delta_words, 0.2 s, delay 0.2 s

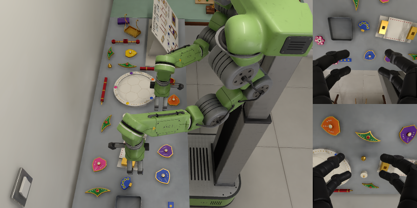R 18 1098 787, -6 100 1, -4 1 -100, 67, tips 18 -47 147, 18 36 137, -18 36 137, -18 -36 137. L -74 1027 461, 0 100 1, 3 -1 100, 67, tips 18 47 147, 18 -36 137, -18 -36 137, -18 36 137. Base. Camera 1269, 0 82 58, 100 0 0

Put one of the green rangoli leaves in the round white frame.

R right 4 down 63 near 8 tipleft 3 close 30t500517485i500486493m500486493r500514493 L right 0 close 30t500483484i500514493m500514493r500486493 B500500500
